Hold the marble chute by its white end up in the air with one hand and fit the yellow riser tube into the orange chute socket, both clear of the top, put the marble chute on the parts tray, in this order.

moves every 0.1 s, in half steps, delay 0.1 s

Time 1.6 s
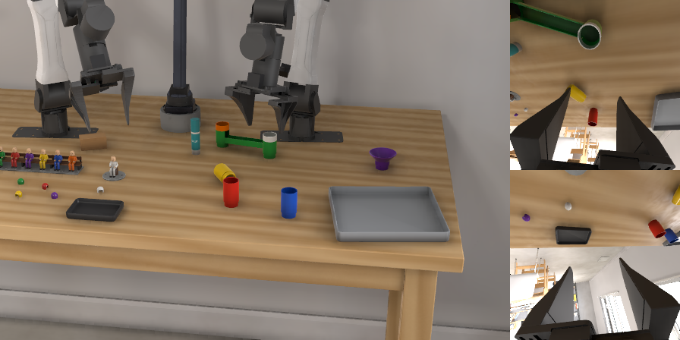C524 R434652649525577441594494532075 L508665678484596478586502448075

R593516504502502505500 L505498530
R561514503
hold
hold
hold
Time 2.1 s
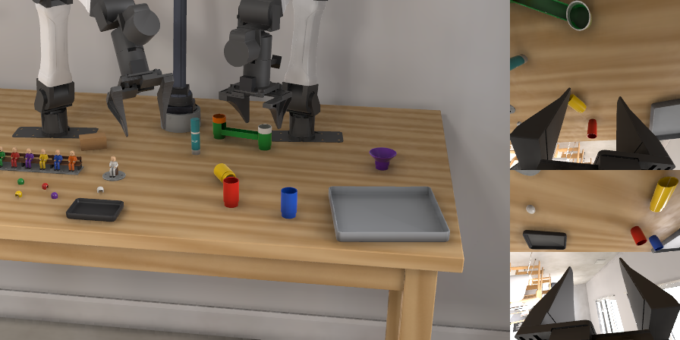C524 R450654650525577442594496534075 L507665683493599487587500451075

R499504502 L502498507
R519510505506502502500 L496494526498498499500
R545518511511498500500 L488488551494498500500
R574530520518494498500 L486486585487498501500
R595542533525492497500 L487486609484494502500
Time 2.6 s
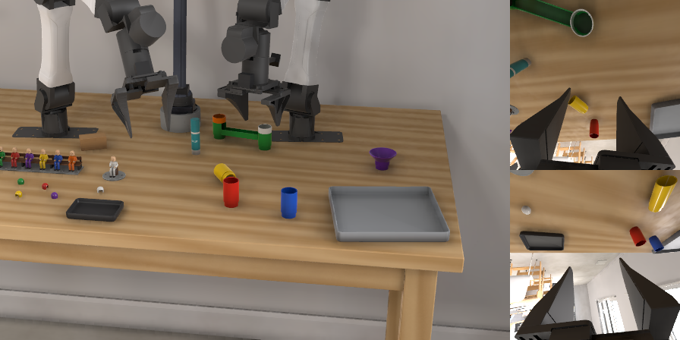C524 R453655650525578443594496534075 L505663686492599485586499449075

R608550542529492496500 L495494621480492507500
R612554553531492497500 L508502617481488510500
R605556561531494497500 L520512596483484510500
R592554566530496499500 L526516570486480508500
R573548565530498501500 L524516542491480505500
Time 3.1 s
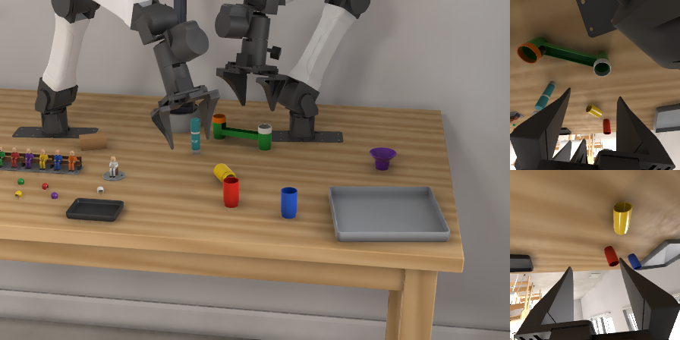C524 R474664656530585456591489540075 L503663708484595474584499446075

R555538558525500501500
R533526543521502502500
R514518529
hold
R498506510506502502500
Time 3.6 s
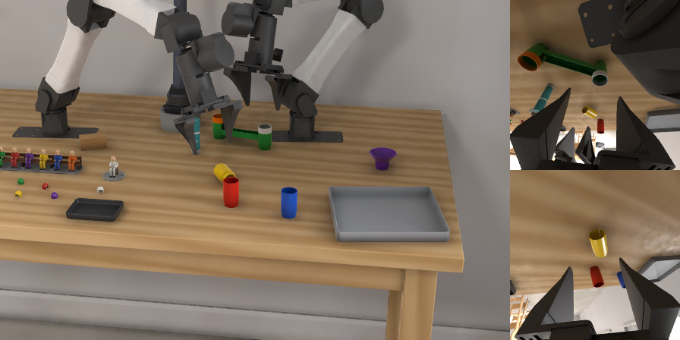C524 R484669664530589466591485540075 L506664712484594471587500451075

hold
hold
R510508495510498502500 L503506497506500491500
R522514487517496500495 L503510493511502487497
R533528483526494499500 L502514490520506482500
R527546485532492502488 L500518489526512482495
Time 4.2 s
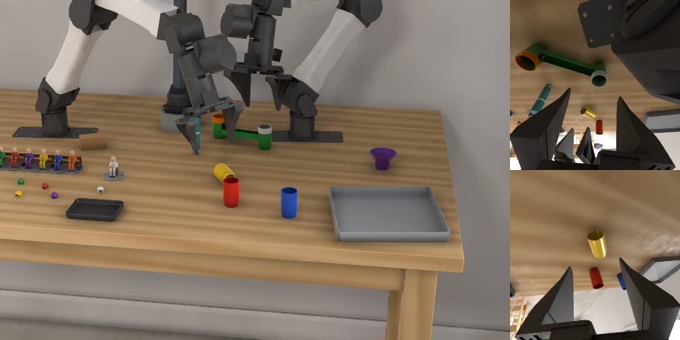C524 R485670663530590468591484539075 L506665711487595472588498453072

R516562493531490504500 L498522488533516483500
R505570504526490504493 L495528485533518487494
R498568510 L492540486529518492500
R498556510511492500500 L492552488524516499495
R502540505 L490558492516514502500
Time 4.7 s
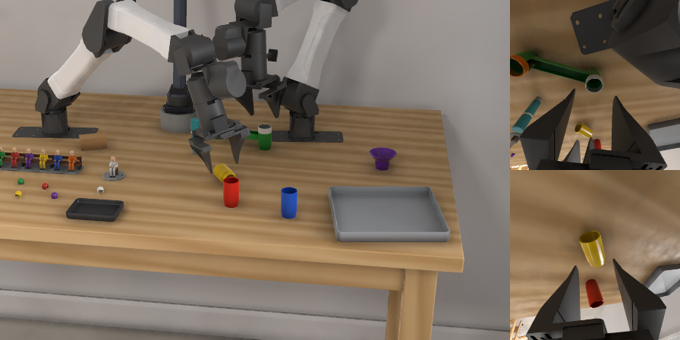C524 R489679660530594482590479539056 L507669708499599490587496450061

L487556495509512506500
L483540493
L483524493499508508500
hold
L491504494
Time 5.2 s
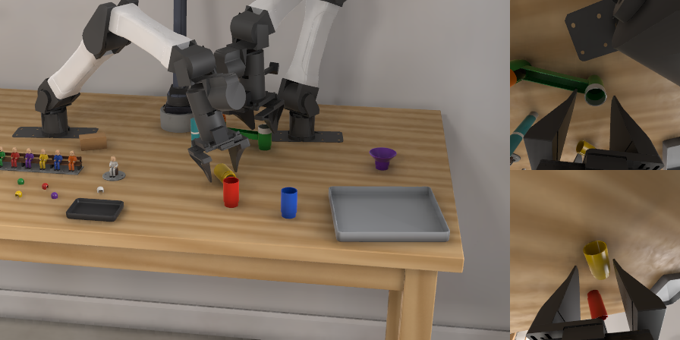C524 R489684660530594485589478540056 L507678708500600498584499446056

hold
hold
R514504503499496497494
R520506508499494497488 L497502501499502502494
R517512511501494498500 L501506503499504504500
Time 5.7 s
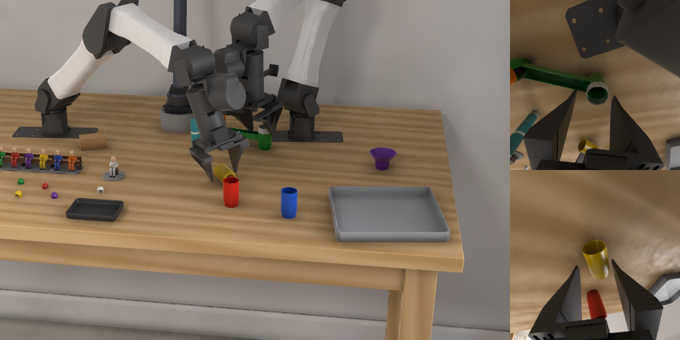C524 R490684661531594484589478540044 L506679707498600497584500445056

R509514510502496501460 L505510504498506506488
R503514508504496501460 L505516504
R500512504502498501490 L501518503501506503500
R500512504502498501490 L497516501501504503500
R500510504502498501490 L496512499501502503460
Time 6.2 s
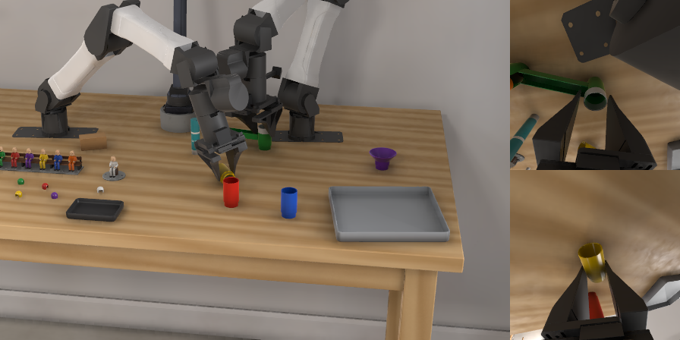C524 R491685662531594485588478542031 L507680708497600497583501444044

L496510499499502502460
R500500500500500500500 L500500500500500500500
hold
hold
L500502500501500498510
hold
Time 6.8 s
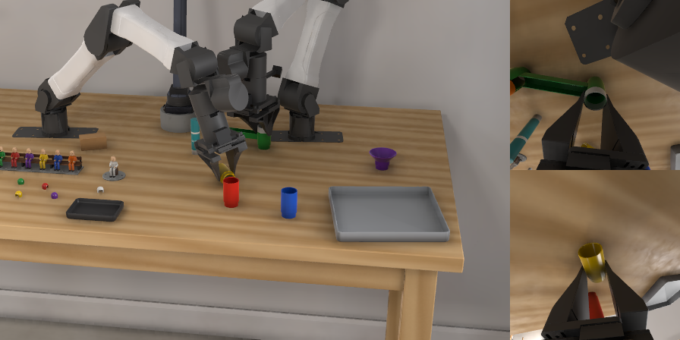C524 R491685661531594485588477542031 L507680709496600499582503443031

L501502498498500499493
hold
hold
L498502493499484497510
L497504490498470495500
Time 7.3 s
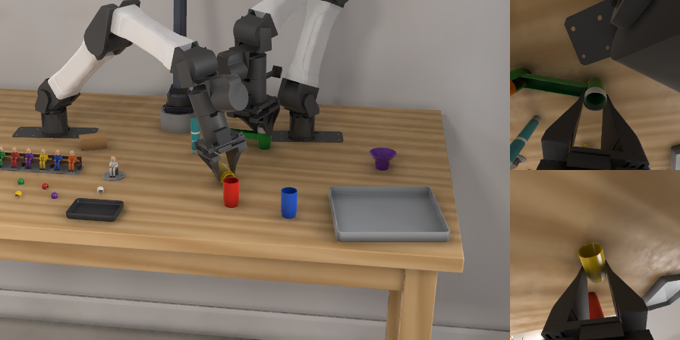C524 R491685661531594485588477542031 L507680709496600499582503443032

L497510492498464493500
L497512497498468495500
hold
hold
hold
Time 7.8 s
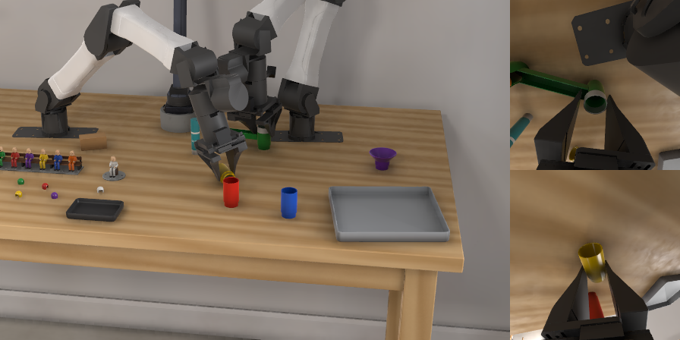C524 R491685661531594485588477542031 L507681710500600501589501455041

hold
L491506484496494499500
L488506476500492496460
hold
L488506476
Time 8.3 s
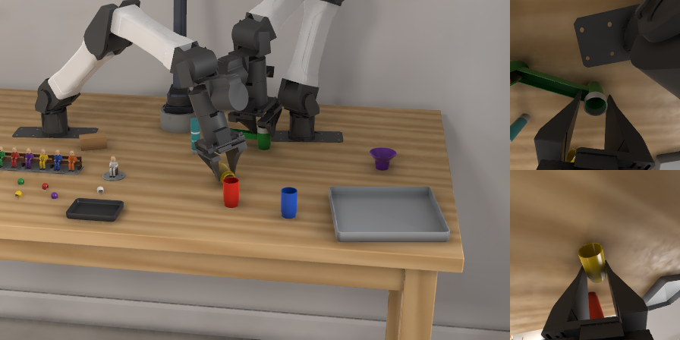C524 R491685661531594485588477542031 L507682710501600503590500457037

hold
hold
hold
R500498500 L488502480
R502474501 L487478480
R503442503 L487448478
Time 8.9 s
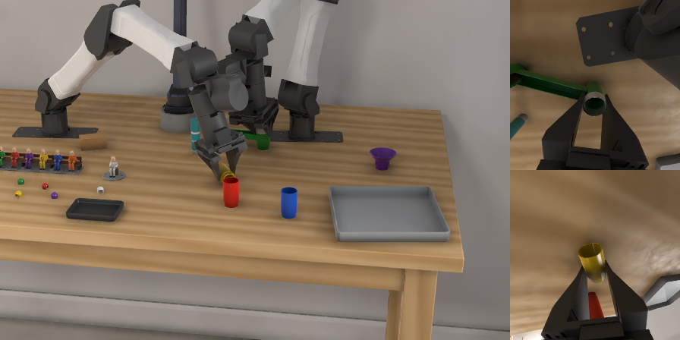C524 R491684661531594485588477542031 L507681709503600505591499458031

R495410513508506497500 L508420469490490505500
R482392529517512494500 L541406462488482504500
R471394547530520490500 L574416458483472504500
R470396559538526485500 L593436461479470505500
R473406564542530480500 L588462462475468503500
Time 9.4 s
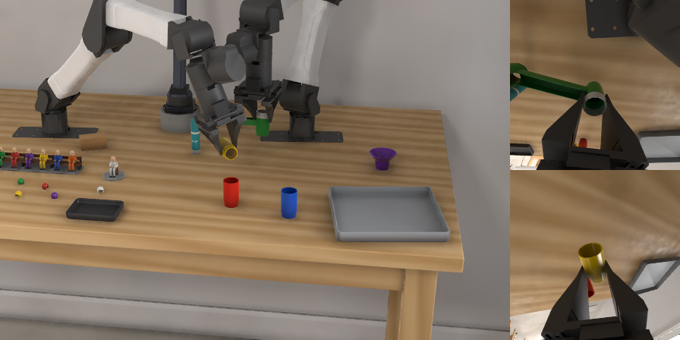C524 R491668662537592486588471537031 L509668700496600492596502471031

R478412567546532477500 L567480460473470504500
R483412564548534476500 L539490451471470508500
R488406558548534476500 L515496441468468511500
R487406555548532476500 L497496430466464517500
R482406555550532477500 L487494424462460520500
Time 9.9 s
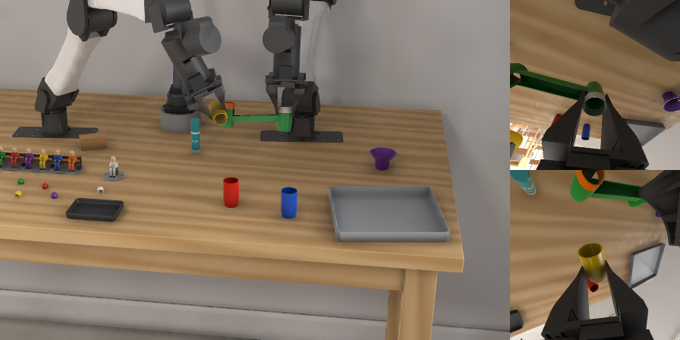C524 R487651671547588499588454512031 L520664693496597475600502492031

R477406558550530477500 L480490419461456521500
R475406559552530477500 L475488417461456523500
R475406559552528477500 L466486411462454526500
R474406561554528478500 L454488409461452528500
R471408562554526478500 L432492411460452530500
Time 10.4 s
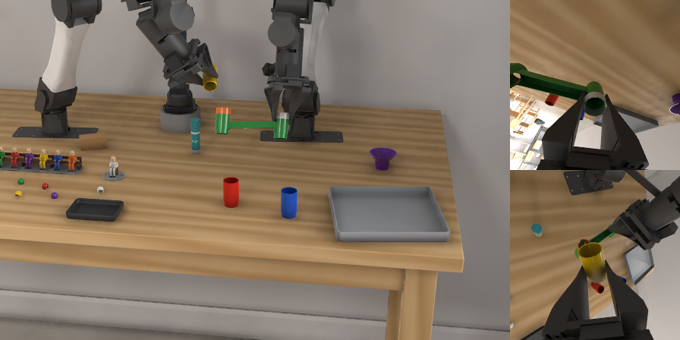C524 R481635679559580511581443484031 L517663682494590456598513513031

R470410559555526481500 L411496415460450531500
R468418548555524481500 L396492427460450536500
R470436527555522481500 L392480440462450537500
R477480493544518485500 L421462465470456533500
R486522460 L456450487477464525500
